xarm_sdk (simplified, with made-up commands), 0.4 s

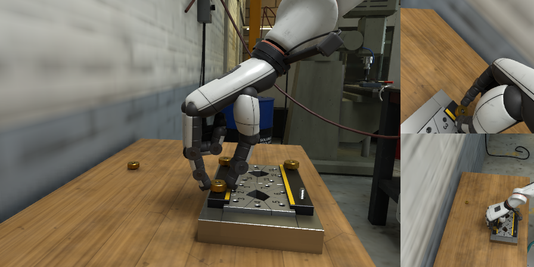R 571 150 75, 3 1 -100, 97 25 3, 10, tips 22 43 177, 25 85 179, 9 63 99, -14 58 88, -31 58 79. Base. Camera 520 618 243, 16 -97 -20, -99 -16 1
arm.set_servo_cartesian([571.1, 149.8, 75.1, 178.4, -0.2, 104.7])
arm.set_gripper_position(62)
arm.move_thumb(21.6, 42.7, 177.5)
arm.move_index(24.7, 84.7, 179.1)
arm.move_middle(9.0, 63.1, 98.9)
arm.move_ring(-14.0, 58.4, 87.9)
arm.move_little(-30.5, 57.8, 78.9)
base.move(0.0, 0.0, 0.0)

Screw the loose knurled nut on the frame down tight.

arm.set_servo_cartesian([570.9, 149.6, 75.2, 178.4, -0.2, 104.6])
arm.set_gripper_position(93)
arm.move_thumb(26.2, 39.7, 177.5)
arm.move_index(23.6, 89.3, 179.1)
arm.move_middle(8.9, 63.0, 98.9)
arm.move_ring(-14.1, 58.4, 87.2)
arm.move_little(-30.1, 57.8, 78.9)
